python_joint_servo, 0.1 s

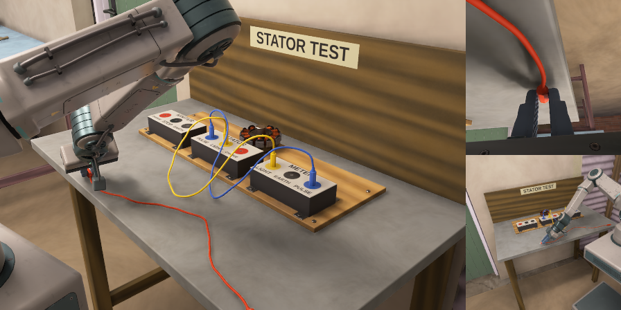R joints 24 71 56 127 24 -26 83, 474 295 22, 30 63 -71, -91 41 -2, 11. Torso joints 566. Base. Camera -66 -541 491, 72 55 -43, 60 -80 -2
arm.servo_j([0.426, 1.243, 0.981, 2.210, 0.414, -0.452, 1.451])
arm.gripper.move(0.011)
torso.move(0.566)
base.move(0.000, 0.000, 0.000)

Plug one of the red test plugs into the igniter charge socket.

arm.servo_j([0.406, 1.176, 0.973, 2.211, 0.408, -0.425, 1.410])
arm.gripper.move(0.000)
